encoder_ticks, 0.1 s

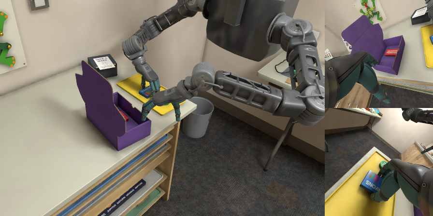R joints 14 49 -26 118 82 -81 -58, 380 -183 839, 1 0 -100, -12 99 0, 54, tips 15 11 125, 21 80 125, 4 79 125, -12 79 122. L joints 64 44 -65 104 68 -61 8, 566 92 956, 3 -5 -100, -68 73 -6, 96, tips 15 12 123, 21 -104 125, 4 -106 126, -12 -107 122. Torso joints 316. Base. Camera 1106 613 1577, -57 -55 -61, -73 67 8
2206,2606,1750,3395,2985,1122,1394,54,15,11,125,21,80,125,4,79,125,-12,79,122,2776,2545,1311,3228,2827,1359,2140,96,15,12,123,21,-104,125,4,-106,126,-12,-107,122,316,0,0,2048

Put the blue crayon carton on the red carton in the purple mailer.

2205,2606,1749,3394,2984,1122,1393,39,15,20,125,21,76,125,4,79,125,-13,77,122,2776,2545,1311,3229,2827,1359,2140,96,15,11,123,21,-106,124,4,-107,126,-13,-107,121,316,0,0,2048
